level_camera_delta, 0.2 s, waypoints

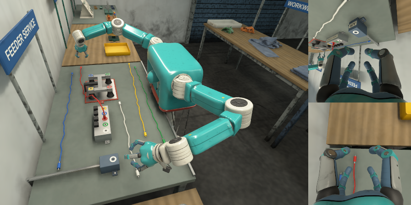R -539 644 1359, -22 82 53, 83 44 -35, 63, tips 0 -38 123, 38 0 123, 0 38 123, -38 0 123. L -41 589 393, -69 64 32, 17 58 -80, 37, tips 0 25 123, 25 0 123, 0 -25 123, -25 0 123. Base. Camera 782, 4 63 77, 100 -7 0

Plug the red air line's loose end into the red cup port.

R484524502507492500491t500505500i495500500m500495500r505500500 L500500500500500500501t500500500i500500500m500500500r499500500 B500500500
